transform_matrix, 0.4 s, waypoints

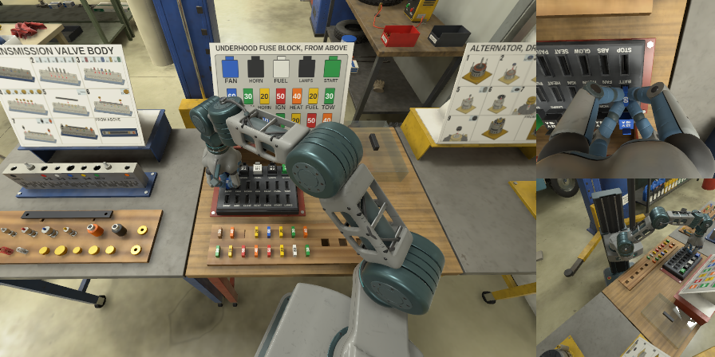R 310 516 74, 1 1 -100, 29 96 1, 12, tips 0 -15 155, 15 0 157, 0 16 156, -14 0 156. Base. Head 29 54. Camera 3 197 677, 51 28 -81, 48 -88 0
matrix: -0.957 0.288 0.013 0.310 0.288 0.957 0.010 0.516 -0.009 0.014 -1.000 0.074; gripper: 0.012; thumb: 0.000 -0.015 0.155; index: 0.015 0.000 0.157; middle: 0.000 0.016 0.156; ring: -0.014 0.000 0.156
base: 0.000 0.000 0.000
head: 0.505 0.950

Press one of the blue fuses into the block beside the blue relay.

matrix: -0.958 0.288 0.011 0.310 0.288 0.958 0.006 0.516 -0.009 0.009 -1.000 0.058; gripper: 0.000; thumb: 0.000 -0.004 0.150; index: -0.005 0.000 0.145; middle: 0.000 -0.001 0.146; ring: 0.005 0.000 0.145
base: 0.000 0.000 0.001
